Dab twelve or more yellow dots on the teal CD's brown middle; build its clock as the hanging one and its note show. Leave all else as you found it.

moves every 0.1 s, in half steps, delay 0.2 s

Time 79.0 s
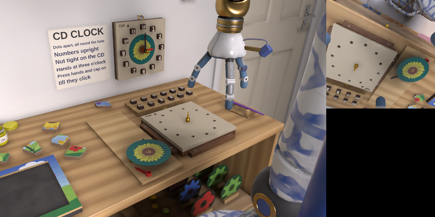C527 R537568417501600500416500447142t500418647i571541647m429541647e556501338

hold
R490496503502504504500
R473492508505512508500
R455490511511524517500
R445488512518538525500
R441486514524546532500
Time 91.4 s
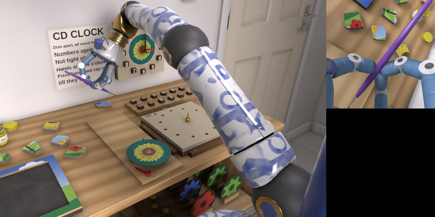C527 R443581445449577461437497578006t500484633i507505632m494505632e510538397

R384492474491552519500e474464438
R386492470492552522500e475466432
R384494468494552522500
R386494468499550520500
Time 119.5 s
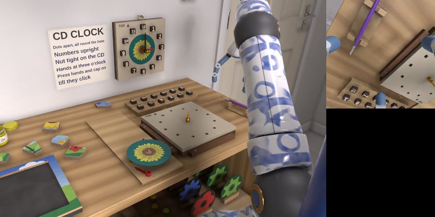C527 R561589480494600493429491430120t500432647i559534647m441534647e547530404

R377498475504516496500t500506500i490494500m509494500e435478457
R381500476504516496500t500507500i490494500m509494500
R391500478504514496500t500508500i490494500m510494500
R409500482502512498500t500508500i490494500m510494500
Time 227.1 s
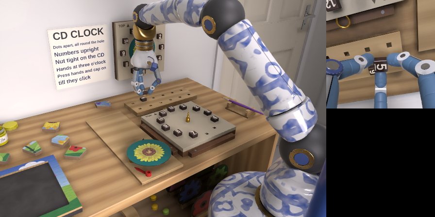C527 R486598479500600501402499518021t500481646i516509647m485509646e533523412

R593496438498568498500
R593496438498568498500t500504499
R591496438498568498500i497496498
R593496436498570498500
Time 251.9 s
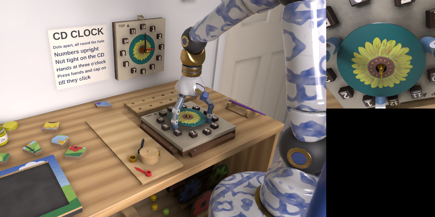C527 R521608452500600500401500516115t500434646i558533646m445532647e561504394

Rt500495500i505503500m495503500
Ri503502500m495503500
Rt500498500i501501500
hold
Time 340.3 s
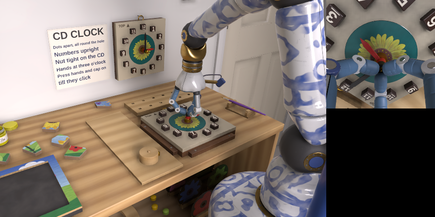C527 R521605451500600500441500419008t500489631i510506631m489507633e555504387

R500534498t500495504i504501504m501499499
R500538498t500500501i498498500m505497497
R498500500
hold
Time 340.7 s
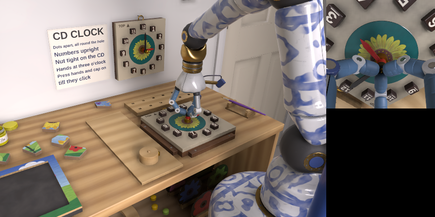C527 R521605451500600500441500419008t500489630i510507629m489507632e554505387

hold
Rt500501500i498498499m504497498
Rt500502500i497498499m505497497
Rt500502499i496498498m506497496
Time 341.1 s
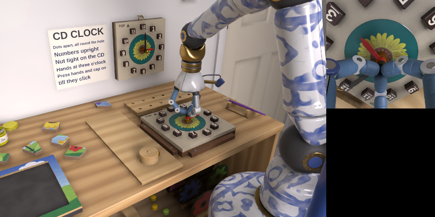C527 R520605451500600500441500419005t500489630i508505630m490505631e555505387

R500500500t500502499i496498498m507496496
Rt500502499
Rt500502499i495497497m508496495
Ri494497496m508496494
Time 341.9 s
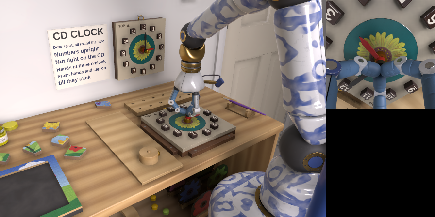C527 R520605451500600500441500419002t500491630i507504630m491504631e555505387

Ri491495493m512495491
Rt500503498i495497496m507497495
Rt500501500i499500500m501500500
Rt500499500i501500500m499500500
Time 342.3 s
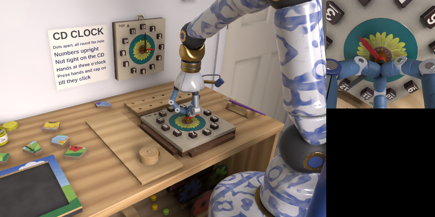C527 R520605451500600500441500419002t500491630i507504630m491504631e555505387

Rt500498500i502501500m498501500
Rt500497500i503501500m498501500
Rt500496500i503502500m497502500
Rt500493501i506504501m494504500
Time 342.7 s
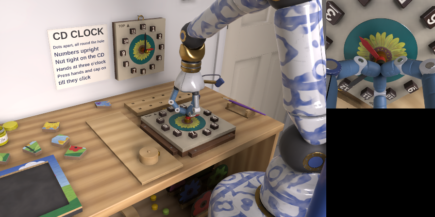C527 R520605451500600500441500419003t500491630i508504630m490504631e555505387

Rt500493502i506504502m494504501
Rt500494502i505503502
Ri504502502m498502501
Ri502501501
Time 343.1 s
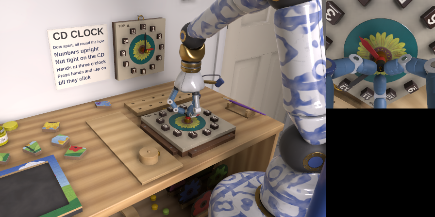C527 R520605451500600500441500419016t500484631i513508631m485507632e555505387

hold
R500490498
R502472496
R492464477504502498500
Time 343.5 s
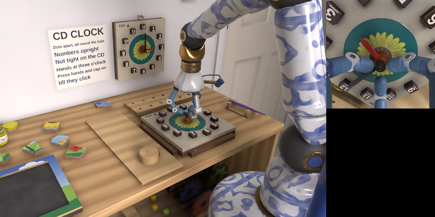C527 R520605451500600500441500419022t500481632i516509632m483509632e555505387

R470470442511508493500
R450482410517514485500
R441494398521518481500
R439502395522520479500
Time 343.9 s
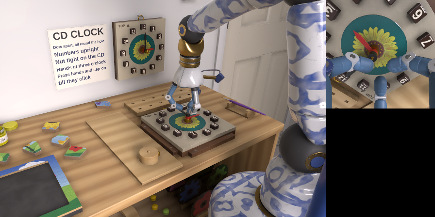C527 R517599445502600503439504421022t500481632i516509632m483509632e562503385

R441506400520520479500
R446516410517518483500
R459532429513512487500
R477542456507508492500e446518464
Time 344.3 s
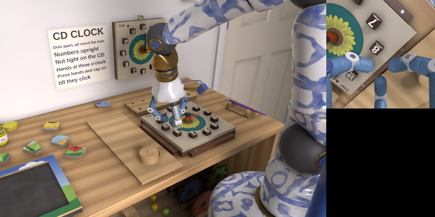C527 R505598425517597518431525432022t500481632i516509632m483509632e560503379

R489542481502504496500e460514475
R496532496
R502516502
hold
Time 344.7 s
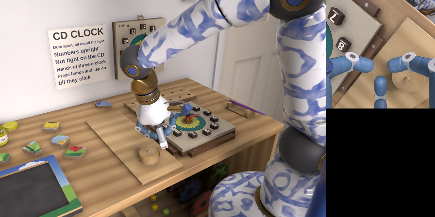C527 R499606414526594523429534438022t500481632i516509632m483509632e548506372

hold
hold
R498500500
R496504500
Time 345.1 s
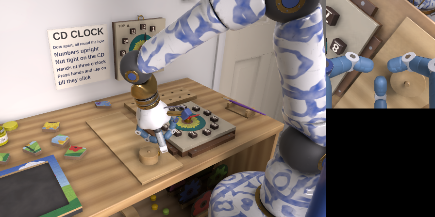C527 R500608414525594523429534438022t500481632i516509632m483509632e547507372

R494508500
R496510500
R498510502
R500512502
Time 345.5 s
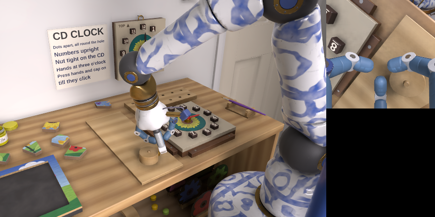C527 R499609414525594523429534438022t500481632i516509632m483509632e546507371

R500512500500502500500
R500512500
R502512500
R502512500
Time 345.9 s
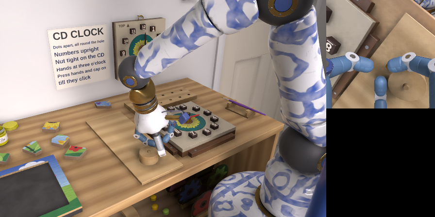C527 R498611414526594523429534438022t500481632i516509632m483509632e544508371

R500510500
R500510500
R500510500
R500510500
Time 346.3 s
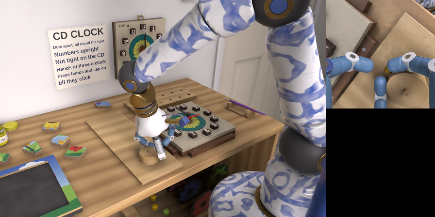C527 R499614414526594523429534439022t500481632i516509632m483509632e543509371

R500510500
R500508500
R500506500
R500500500
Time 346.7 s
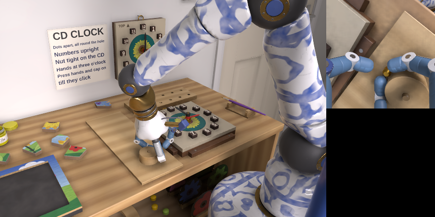C527 R499616414526594522429534439022t500481632i516509632m483509632e541509370

hold
Ri501501501m499501501
hold
hold
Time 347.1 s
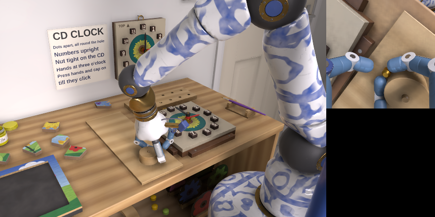C527 R498616414526594522429534439022t500481632i516509632m484509632e541509370

Rm499501501
Rt500501501i499500501m501500501
Rt500505500i496498500m504498500
Rt500505500
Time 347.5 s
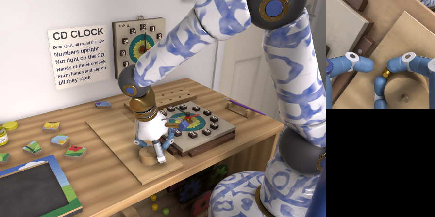C527 R498616414526594522429534439022t500481632i516509632m483509632e541509371

Rt500505500i495498500m505498500
Rt500504500i496498500m505498500
Rt500499500i499500500m501500500
Rt500500499i497499498m503499498
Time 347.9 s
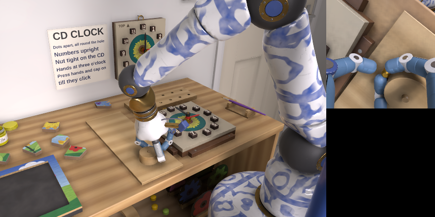C527 R498616414526594522429534439014t500486632i513507632m487507633e541509370

Ri497499497m503499497
Rt500501499
hold
hold
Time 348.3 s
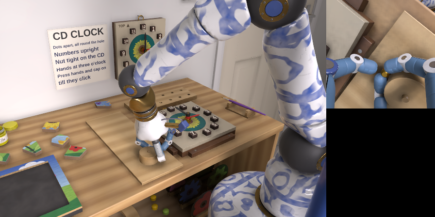C527 R498616414526594522429534439012t500486632i513507633m487506633e541509370

hold
hold
hold
hold
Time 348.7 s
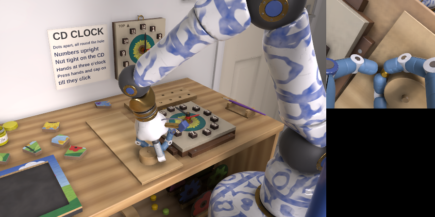C527 R498617414526594523429534439012t500487631i513506632m487506632e541509370

hold
hold
hold
hold
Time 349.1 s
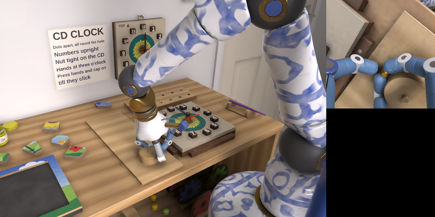C527 R498617414526594523429534439012t500487631i513506632m487506632e541509370

hold
hold
hold
hold
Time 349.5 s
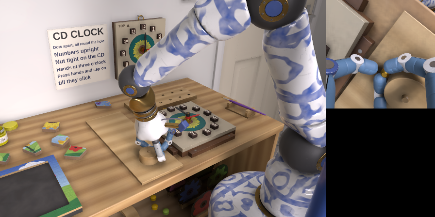C527 R498617414526594523429534439012t500487631i513506632m487506632e541509370

hold
hold
hold
hold
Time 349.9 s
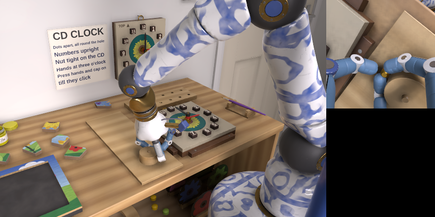C527 R498617414526594523429534439012t500487631i513506632m487506632e541509370

hold
hold
hold
hold
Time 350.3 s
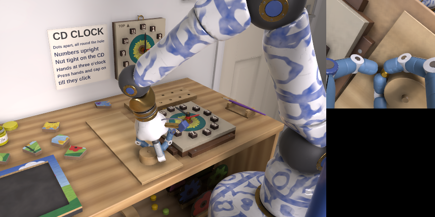C527 R498617414526594523429534439012t500487631i513506632m487506632e541509370

hold
hold
hold
hold
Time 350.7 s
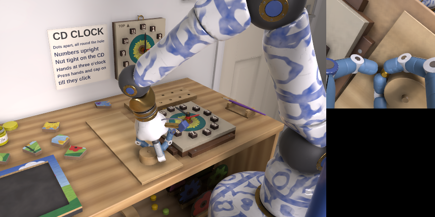C527 R498617414526594523429534439012t500487631i513506632m487506632e541509370

hold
hold
hold
hold
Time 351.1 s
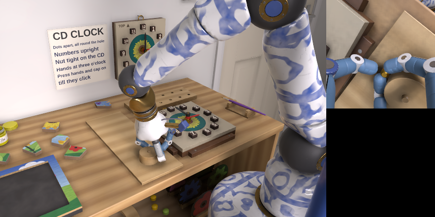C527 R498617414526594523429534439012t500487631i513506632m487506632e541509370

hold
hold
hold
hold
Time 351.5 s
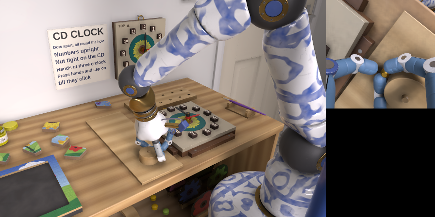C527 R498617414526594523429534439012t500487631i513506632m487506632e541509370

hold
hold
hold
hold
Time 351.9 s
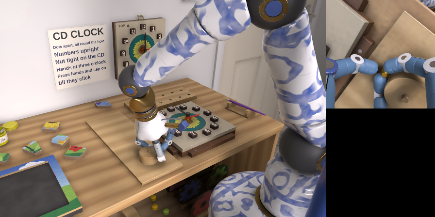C527 R498617414526594523429534439012t500487631i513506632m487506632e541509370

hold
hold
hold
hold
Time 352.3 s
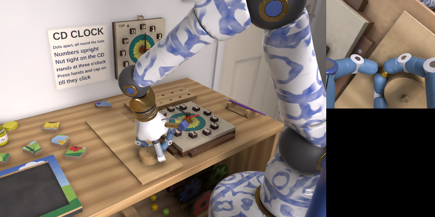C527 R498617414526594523429534439012t500487631i513506632m487506632e541509370

hold
hold
hold
hold
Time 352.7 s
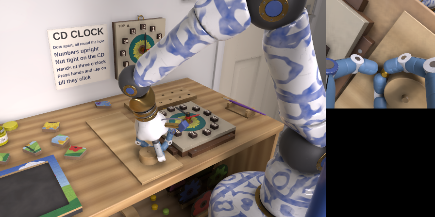C527 R498617414526594523429534439012t500487631i513506632m487506632e541509370

hold
hold
hold
hold
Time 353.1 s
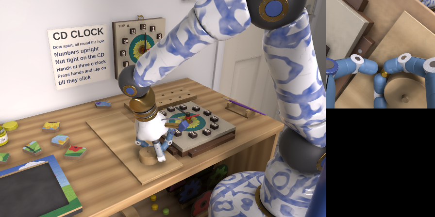C527 R498617414526594523429534439012t500487631i513506632m487506632e541509370

hold
hold
hold
hold
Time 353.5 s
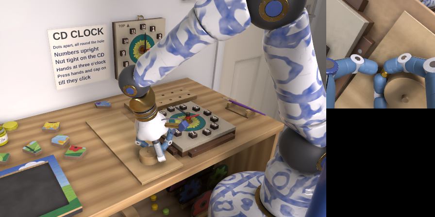C527 R498617414526594523429534439012t500487631i513506632m487506632e541509370

hold
hold
hold
hold
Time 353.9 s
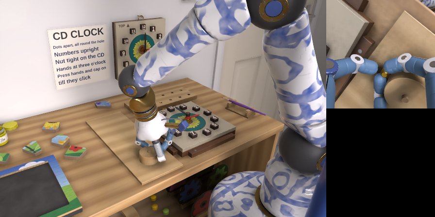C527 R498617414526594523429534439012t500487631i513506632m487506632e541509370

hold
hold
R500500502500492500500
R498500506500482500500
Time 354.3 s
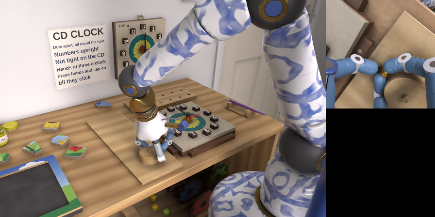C527 R498617414526594523429534439012t500487631i513506632m487506632e541509370

R497500510500472500500
R495500512500466500500
R493500512500462500500
R491500511500462500500
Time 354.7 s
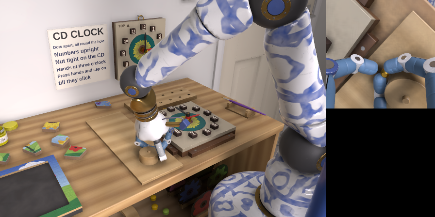C527 R498617415523594525436534431012t500487631i513506632m487506632e542509371

R489500513500460500500
R489498513500460500500
R487498511500460502500
R487500509500462502500
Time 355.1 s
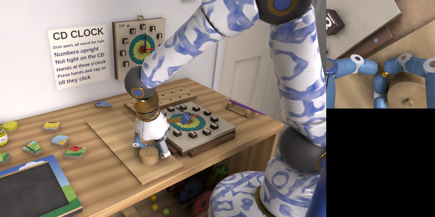C527 R496617418516594530458534416012t500487631i513506632m488506632e545508373

R488500505500466500500
R490500503500472500500
R494500502500484500500
hold
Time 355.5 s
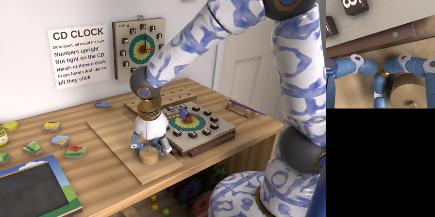C527 R493617420507594533482534408012t500487631i513506632m488506632e547506374

hold
hold
hold
hold
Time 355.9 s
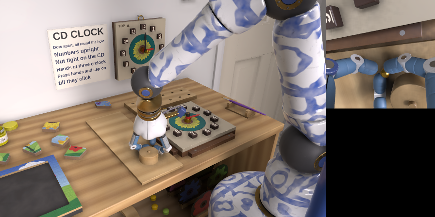C527 R492617420504594534489534407012t500487631i513506632m488506632e548506375

hold
hold
hold
hold
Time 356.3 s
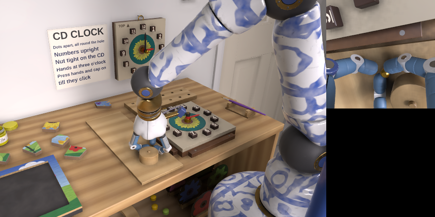C527 R492617420504594534488534407012t500487631i513506632m488506632e548506375

hold
hold
hold
hold
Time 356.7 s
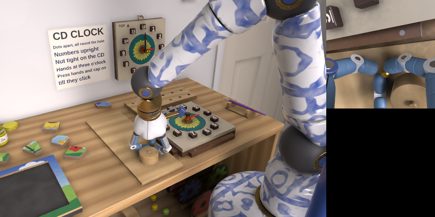C527 R492617420504594534488534407012t500487631i513506632m488506632e548506375

hold
hold
hold
hold
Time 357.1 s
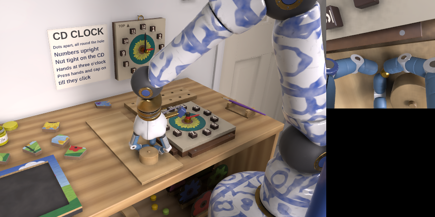C527 R492617420504594534488534407012t500487631i513506632m488506632e548506375

hold
Rt500498500i499501499m501501499
Rt500495501i502503500m498503500
Rt500494501i504504501m496504501
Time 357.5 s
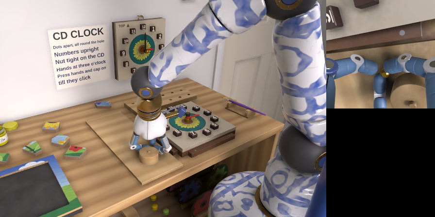C527 R492617420504594534488534407012t500487631i513506632m488506632e548506375

Ri504503501m495504501
Ri504503501m495503501
Ri504503501
Rm496502501
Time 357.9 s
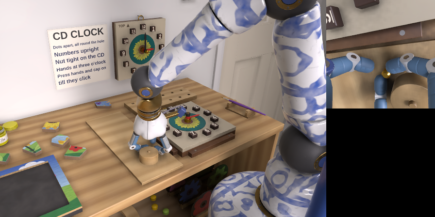C527 R492617420504594534488534407019t500481632i515509632m485508632e548506375

Ri503502502m497502502
Ri503502502
R500500500498500502500
R500500500488500501500
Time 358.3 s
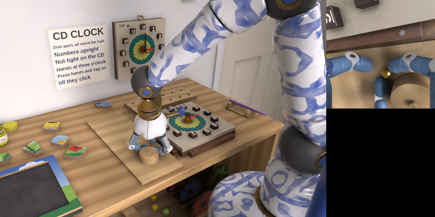C527 R492617420504594533488534407023t500480632i517510632m483510632e548506375

R500500498478500502500i502502502
R498500498470500504500
R498502496466500506500
R498502498468500506500m501500500
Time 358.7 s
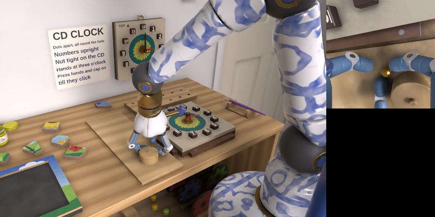C527 R492617420504597526488526404025t500480632i519511633m482510633e549506377

R498504498472500504500i499500500m502499499
R498504498482500503500
R498504500
R500504500i498499500
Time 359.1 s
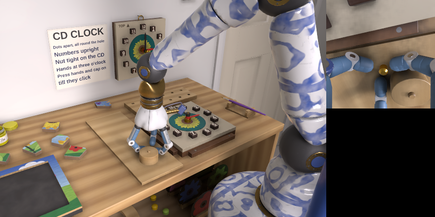C527 R492617419500600503488503401026t500480632i519511633m482511633e548506383

hold
hold
R500502498
R502500496i498500500
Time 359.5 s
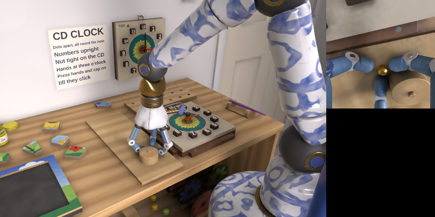C527 R492618418500600500488500401025t500480632i518510633m483510633e548506383

R502502496
hold
hold
Rt500502500i497499500m502499500
